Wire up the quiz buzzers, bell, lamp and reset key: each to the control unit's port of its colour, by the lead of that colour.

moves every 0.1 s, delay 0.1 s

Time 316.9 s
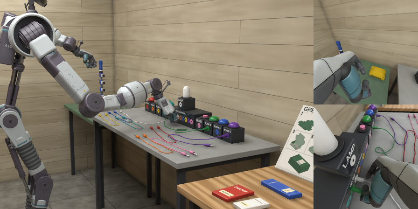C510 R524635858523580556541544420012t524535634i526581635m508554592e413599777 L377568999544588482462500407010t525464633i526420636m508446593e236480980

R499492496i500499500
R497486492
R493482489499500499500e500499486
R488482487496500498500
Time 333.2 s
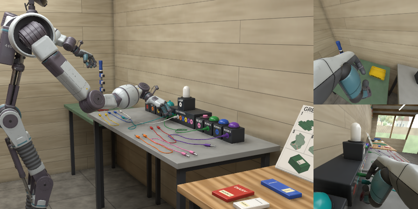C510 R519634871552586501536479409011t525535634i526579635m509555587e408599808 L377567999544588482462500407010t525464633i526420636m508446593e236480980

R491502493i499502501m500499504
R489502492i499500500m500500502
R489501492
R493502495
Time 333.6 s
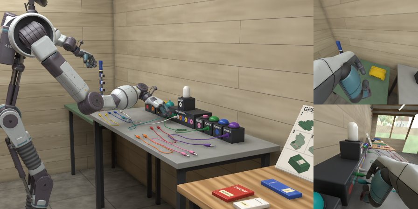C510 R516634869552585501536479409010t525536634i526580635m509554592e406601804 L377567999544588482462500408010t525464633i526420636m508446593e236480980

hold
hold
Rt500503500i501496500
Rt500505500i501495500
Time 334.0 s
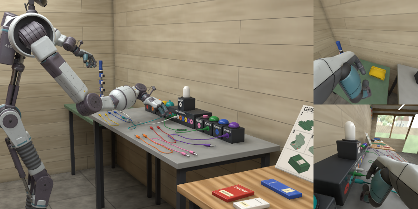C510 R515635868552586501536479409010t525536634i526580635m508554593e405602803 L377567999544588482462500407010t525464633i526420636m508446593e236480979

Ri501495500
Ri500495500
Rt499502500i500495500
Rt499503500i500495500
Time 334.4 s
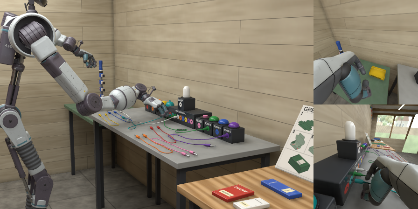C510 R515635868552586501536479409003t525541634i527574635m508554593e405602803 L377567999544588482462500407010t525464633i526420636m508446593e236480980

Rt500504500i501495500
Rt500504500i500495500
Rt500505500i500495500
Rt500505499i501495499
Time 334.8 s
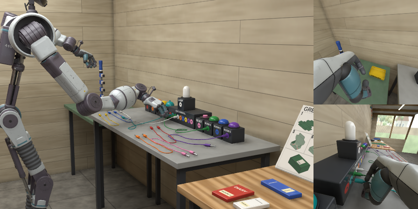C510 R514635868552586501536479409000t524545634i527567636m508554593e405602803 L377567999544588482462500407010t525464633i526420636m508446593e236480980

R502500501t500505499i501495498
R506500503t501508496i502492496m500500499
R510500505t502513492i503487492m500499496
R513500507t504519489i504482488
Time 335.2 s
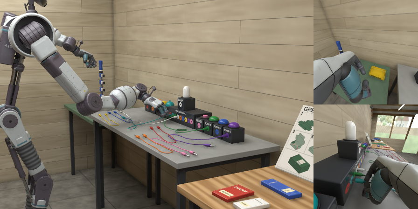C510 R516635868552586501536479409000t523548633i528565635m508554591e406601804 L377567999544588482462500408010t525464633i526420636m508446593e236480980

R514500507t504520488i504481487m500500496
R516500508t506521488i505479486m500500496
R514501507t507522487i505478485m500500496
Ri505479485m500500496
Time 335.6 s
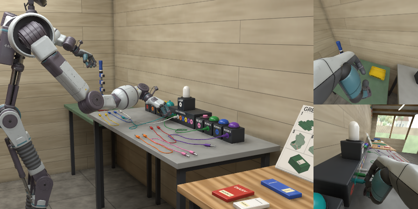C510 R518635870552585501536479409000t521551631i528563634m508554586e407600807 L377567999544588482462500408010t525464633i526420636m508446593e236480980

Rm500500496
Rt507521488m500500496
Rm500500497
Rm500501498
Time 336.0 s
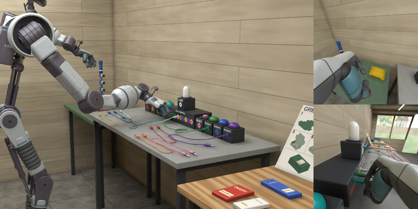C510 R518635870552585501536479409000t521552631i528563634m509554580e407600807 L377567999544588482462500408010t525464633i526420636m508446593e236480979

hold
R507500504m500502498
R502500501
R499500500
hold
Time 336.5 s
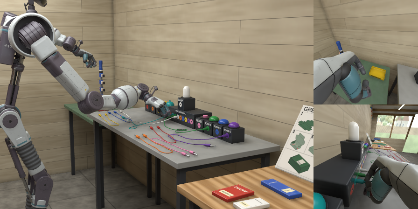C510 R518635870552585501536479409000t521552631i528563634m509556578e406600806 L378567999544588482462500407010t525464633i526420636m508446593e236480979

Rt506518489i504481487m500499501
Rt505506496i502495495m500498504
Rt503491501i498511500m500499510
Rt502485502i498517501m500502510
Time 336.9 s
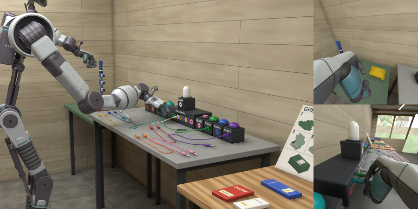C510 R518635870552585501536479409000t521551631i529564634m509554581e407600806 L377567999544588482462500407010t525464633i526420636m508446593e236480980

Rt503485502i497516501m500500508
Ri497512501m500499506
Rt501498500i498508501m500499503
Rt500501500i498506501
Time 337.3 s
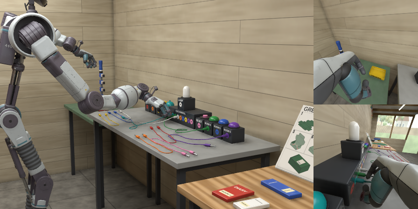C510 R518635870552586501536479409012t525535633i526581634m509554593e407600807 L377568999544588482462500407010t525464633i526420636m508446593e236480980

Ri498504502
hold
Rt500501500
hold
Ri499503502
Ri499502502
hold
Ri499502502
R499497498
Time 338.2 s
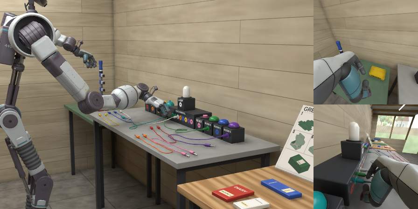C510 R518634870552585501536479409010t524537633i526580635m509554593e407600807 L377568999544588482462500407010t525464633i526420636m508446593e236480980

R496491499e502500494
R492485498501500500500
R487481497i500499499
R481480493502500501500i501497499
